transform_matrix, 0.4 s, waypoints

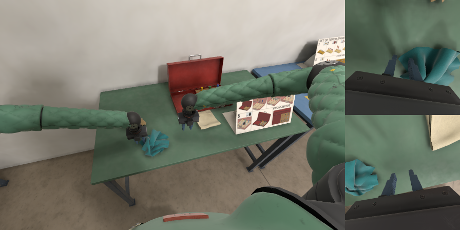R 607 -230 95, -1 0 -100, -8 -100 0, 34. L 631 57 19, 0 -3 -100, -5 -100 3, 31. Base. Head -14 49. Camera 142 -22 794, 63 -16 -76, -25 -97 0
right matrix: 0.997 -0.078 -0.009 0.607 -0.078 -0.997 -0.004 -0.230 -0.008 0.004 -1.000 0.095; gripper: 0.034
left matrix: 0.999 -0.046 -0.003 0.631 -0.046 -0.998 -0.030 0.057 -0.002 0.030 -1.000 0.019; gripper: 0.031
base: 0.000 0.000 0.000
head: -0.249 0.849

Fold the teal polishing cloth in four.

right matrix: 0.997 -0.078 -0.009 0.607 -0.078 -0.997 -0.004 -0.230 -0.008 0.005 -1.000 0.095
left matrix: 0.999 -0.046 -0.003 0.630 -0.046 -0.998 -0.030 0.058 -0.001 0.031 -1.000 0.011
